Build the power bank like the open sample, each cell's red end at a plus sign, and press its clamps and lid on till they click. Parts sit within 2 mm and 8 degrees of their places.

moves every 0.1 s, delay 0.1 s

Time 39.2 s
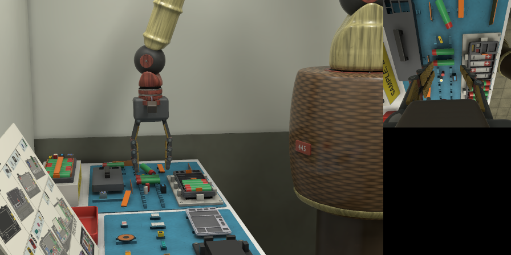C510 R475594625501600499598499518070e522430620

R498504500
R501503500
R501503500
R501501500
hold
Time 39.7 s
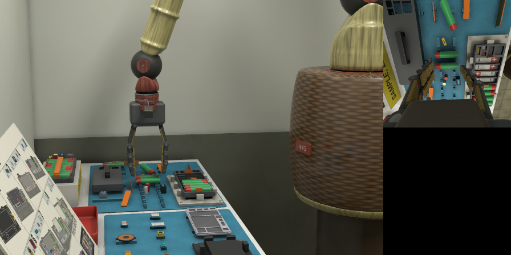C510 R473597625500600500598500518070e520433620

hold
R502501499
R502505499
R501507499
R500506500
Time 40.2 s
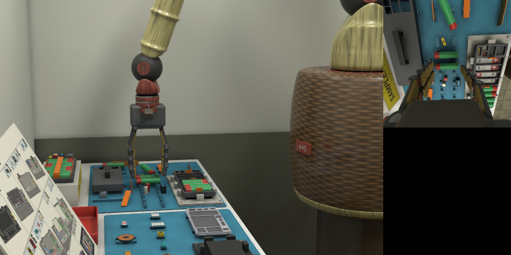C510 R473598625500600500598500518070e519435620

R501504500
hold
R502499499
R502499499500501500491
hold
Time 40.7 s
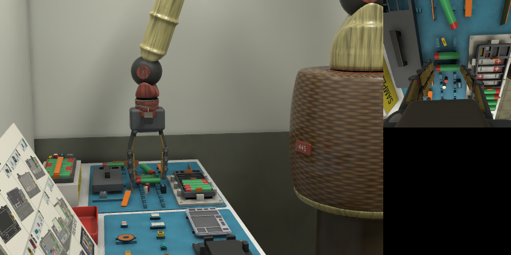C510 R473600625500600500598500518070e518437620

R501498500
hold
hold
Re495500498
hold
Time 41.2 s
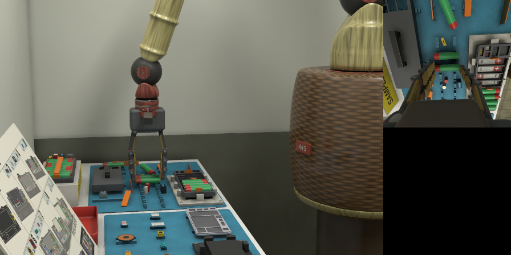C510 R473601625500600500598500518064e518437620

R501498500500500501496
hold
hold
hold
R501498499
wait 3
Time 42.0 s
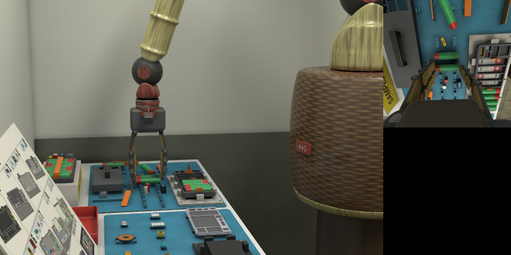C510 R473601625500600500598500518064e518436620

R501492500
R503486499
R509483498
R519484495
R533483491
R547482487
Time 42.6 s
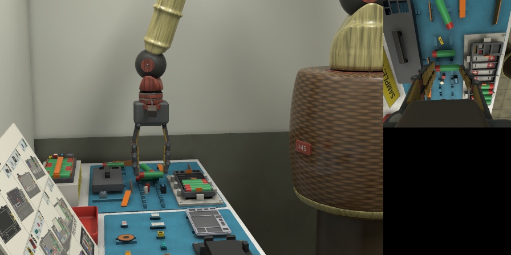C510 R477595624499600500598501518064e521431620

R555485485
R553488486500500499500
R541495490
R526501493
R511505497
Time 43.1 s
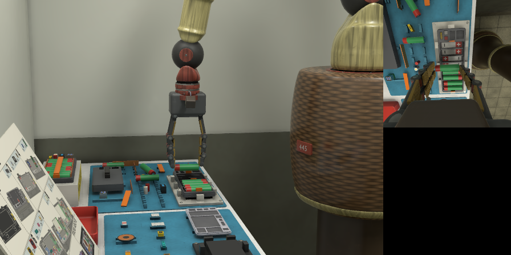C510 R501589618499600500598501517064e531420616

R504506499
R501504500
R502501500
R502499500
hold
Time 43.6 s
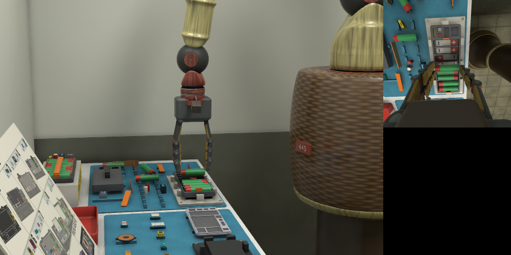C510 R504592617500600500598500518064e530421616

hold
hold
hold
R500500499
R499502500
R500506500
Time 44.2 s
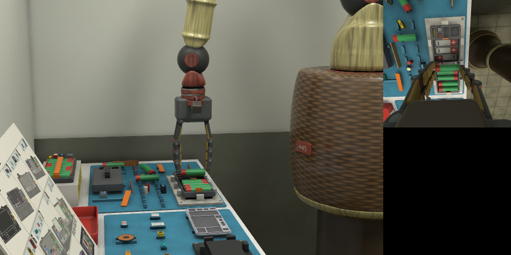C510 R504592617500600500598500517064e530422616

R501509500
R502509499
R501506499
R502503499
R503502500
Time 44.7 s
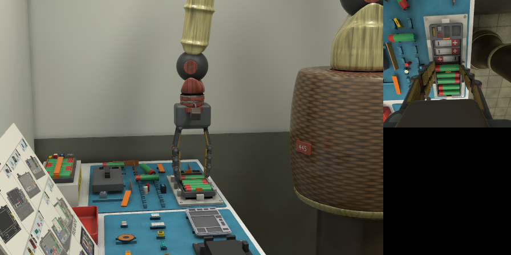C510 R503597617500600500598500517064e527426616

hold
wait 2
R501498499500500500510
R501498499500500500506
hold
hold
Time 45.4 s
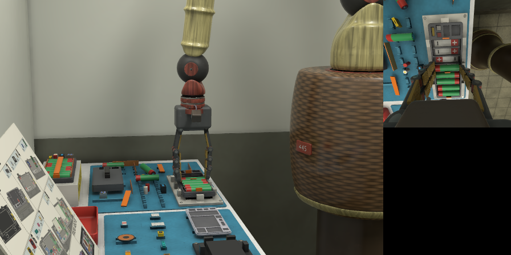C510 R504598617500600500598500517064e527427616

hold
hold
hold
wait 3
R501492500
R500485500
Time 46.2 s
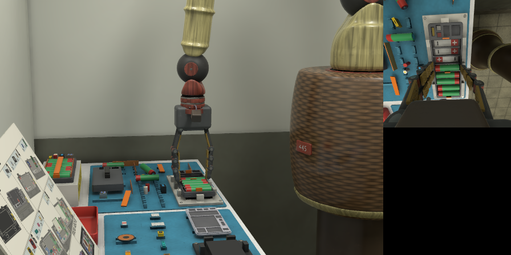C510 R504598617500600500598500517070e527427616

R493483504
R484487509
R467491518
R453495525
R445498529
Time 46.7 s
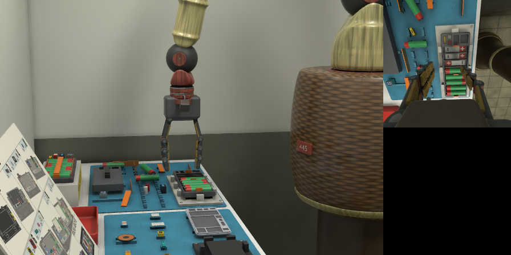C510 R493591623500600500598500517070e528423618

R447502528
R460506521501500501500
R476507513
R492507505
R499505501
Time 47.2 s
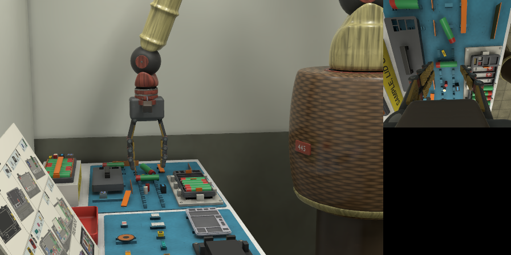C510 R472595633500600500598500517070e521432625

R502503499
R501501499
hold
hold
hold
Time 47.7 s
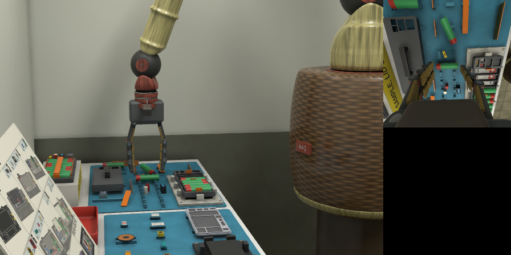C510 R472596633500600500598500517070e520434625

hold
R502503499
R502507500
R501508500
R500505500500499500500
R501502499
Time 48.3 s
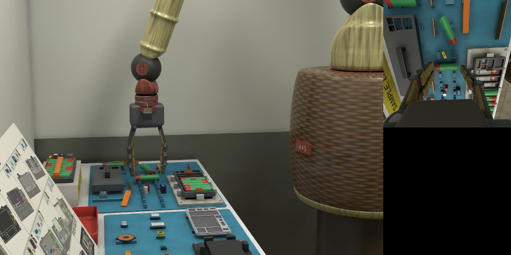C510 R472599633500600500598500517070e519436626

R502501499
hold
hold
R501498500500500500491
hold
hold
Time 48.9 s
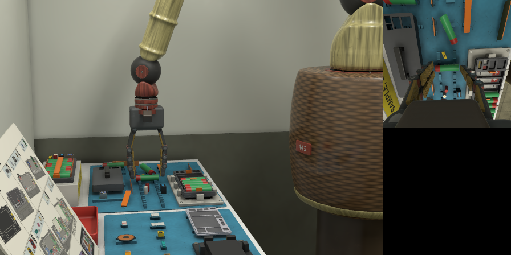C510 R472601633500600500598500518070e518437626

hold
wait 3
R501498499500500500496
hold
hold
hold
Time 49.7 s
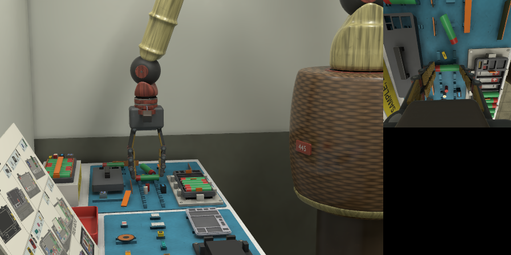C510 R472601633500600500598500518064e518438626

R501492500
R503486500
R509483497
R519484493
R535484487
R548485483
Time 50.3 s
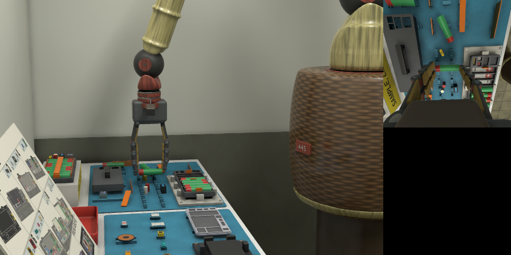C510 R475595632500600500598500518064e521432625

R555489481
R553493482
R541499486
R526504491
R512507495
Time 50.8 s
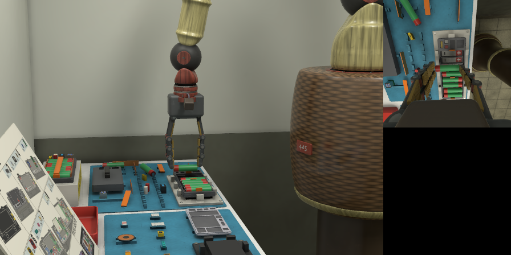C510 R500591624499600501598501518064e530422620

R504506498
R501503500
R502501500
hold
hold
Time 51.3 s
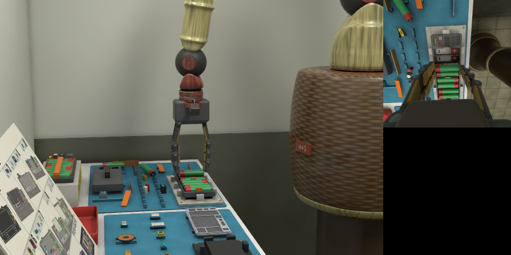C510 R503594623500600500598499518064e529424620

hold
hold
R500500500
R499502500500501501500
R500504500
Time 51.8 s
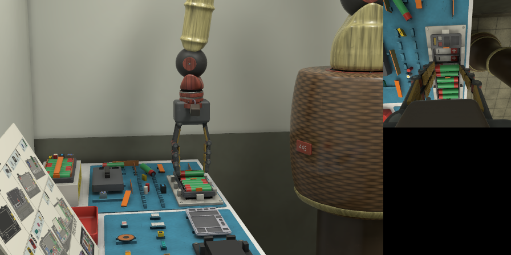C510 R503595623500600500598500518064e529424620

R501506500
R502505500
hold
R502500500
hold
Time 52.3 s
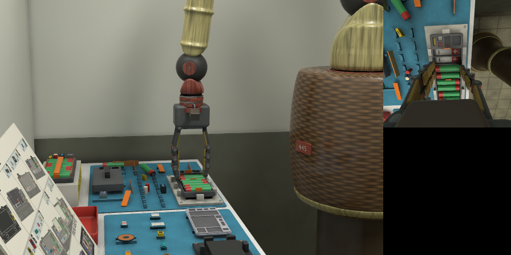C510 R502598623500600500598500518064e527427620

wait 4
R502498499500500500510
R502498499500500500506
hold
hold
hold
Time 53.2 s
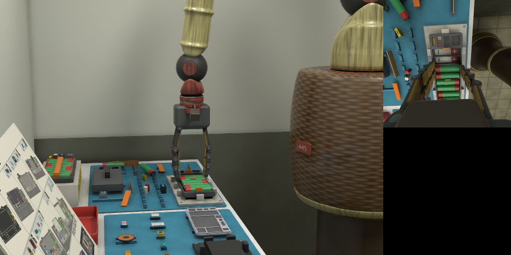C510 R503598623500600500598500517064e527427620

hold
hold
hold
R501492500
R500486501
R494485505
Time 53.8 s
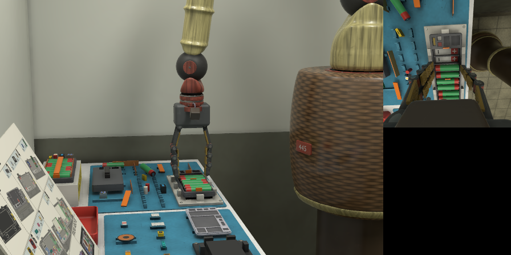C510 R503596623500600500598500517070e528426620

R487489511
R472491522
R460493531500500501500
R452494538
R451495540500500501500
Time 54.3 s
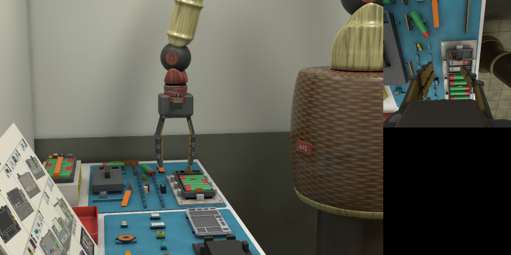C510 R489592633499600500598501517070e528425625

R450496540
R450497540
R450499540501500502500
R450501540
R453503538500501502500
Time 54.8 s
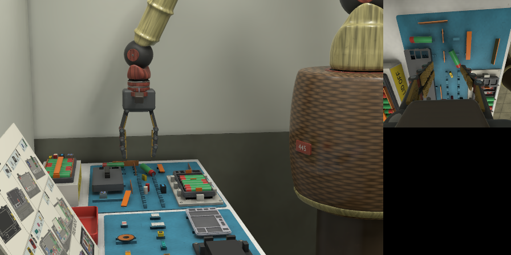C510 R461591654499600500598502517070e521434637

R456504535
R468505526
R480506515501500502500
R492505506
R499504501
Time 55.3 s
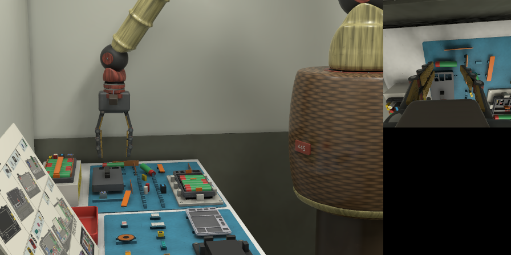C510 R443595668498600499599503517070e514449644

R502502499
R502502499
hold
R501499500
hold
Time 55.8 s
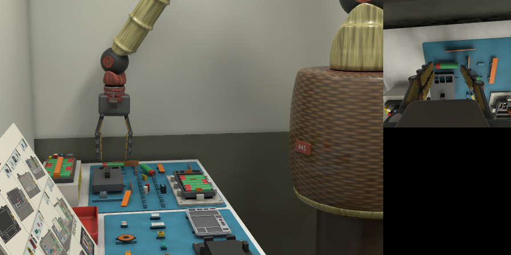C510 R443597668497600500599503517070e514451645

hold
R501499499501501498500
R500501500501503497500
R500505500
R501507499500501499500
R501507499
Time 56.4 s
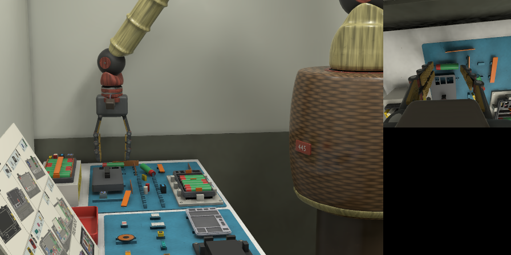C510 R442598669499600501599501514070e513453644

R501505499
R502503499
R502501499
R501499500
hold
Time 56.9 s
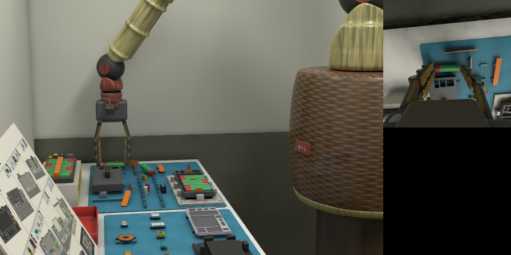C510 R442601668500600501599500514070e512456644

hold
R502498499500500500491
hold
hold
hold
hold
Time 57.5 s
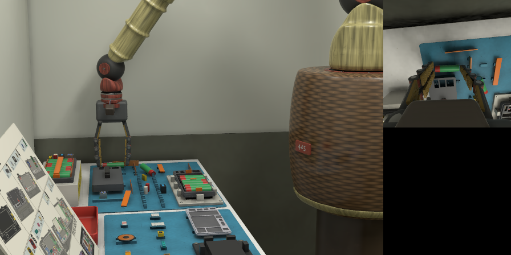C510 R443602668500600501599500514068e512456644

hold
hold
R501498500500500500496
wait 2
R501492500
R502487499500499500500
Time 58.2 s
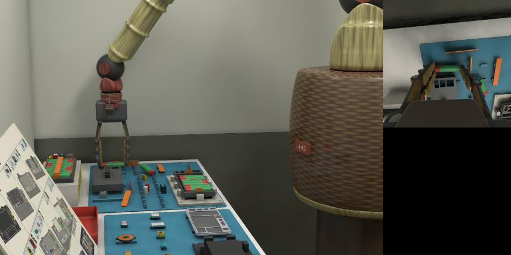C510 R442602668500600500599500514064e512456644

R505485496500493500500
R512488492500485500500
R520489487500472500500
R526489482500461500500
R531489478500453500500
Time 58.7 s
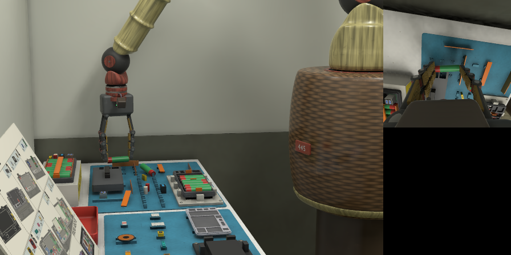C510 R448596665500600501590500543064e514449643

R534490476500450499500
R535491476500449499500
R534492477500448499500
R533492477500448499500
R534494476500448499500
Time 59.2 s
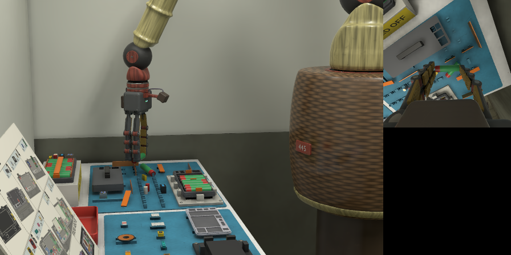C510 R465592653499600501521499598064e520436637

R535495476500448499500
R534496477500448500500
R534497477500448500500
R535498476500449499500
R534499476500449499500
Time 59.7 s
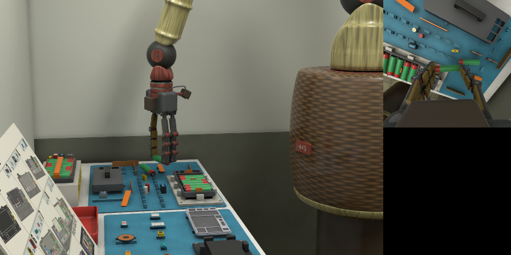C510 R483591641499600501433499574064e526427631

R534500476500448499500
R533501478499450500500
R531502479499455500500
R523503485500466499500
R515504490500478499500
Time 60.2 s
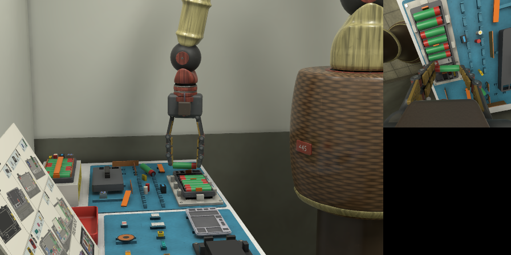C510 R499592630499600500400499496064e530423625

R507504495500490500500
R503505498
R501504500
R501502500500500500500
hold
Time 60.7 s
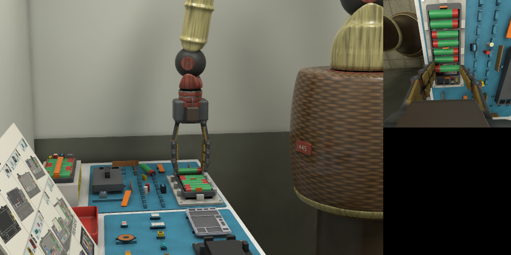C510 R502595628500600500402500483064e529425624

hold
R502499500
R503501500
R503505500
R502506500
R500505499
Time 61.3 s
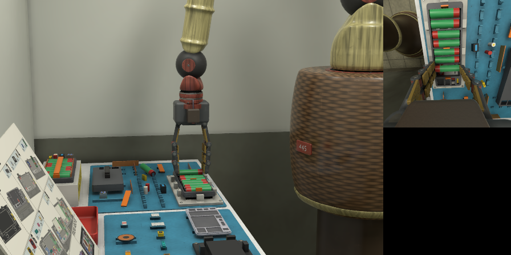C510 R502597628500600500402500483064e529426624

R500502499
hold
hold
hold
R501498500500500500510
R501499500500500500506
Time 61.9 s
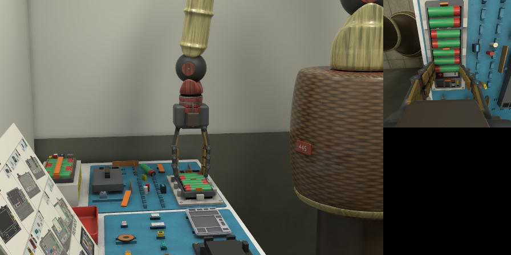C510 R502598628500600500402500483064e528428624

hold
hold
hold
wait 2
R501498499
hold
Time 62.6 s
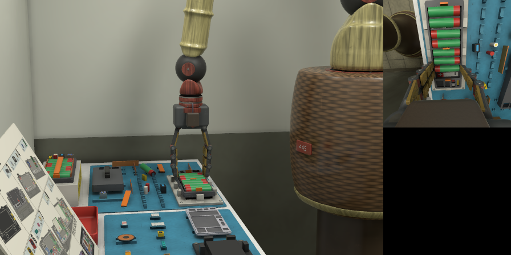C510 R502599628500600500402500483070e528428624

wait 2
R501490500
R501483500500501500500
R500484501500506500500
R499490503500514499500
R495494506500527499500
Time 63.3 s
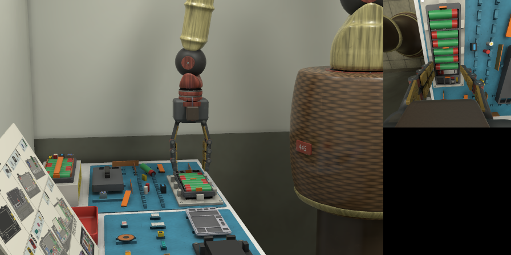C510 R502594628500600500401500486070e530424624

R490495509500539499500
R490495510499547498500
R489494511499550498500
R489494512499551499500
R490494511499551499500
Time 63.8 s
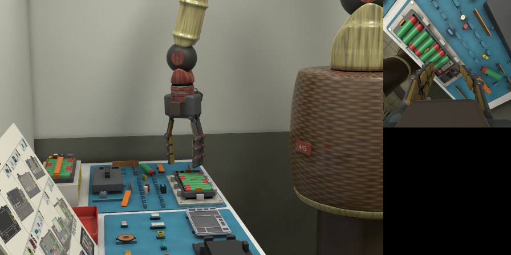C510 R497592633502600498415503553070e529424627

R490495511498552499500
R489495511498551499500
R489496511498551500500
R489496511498551500500
R489497511498551501500
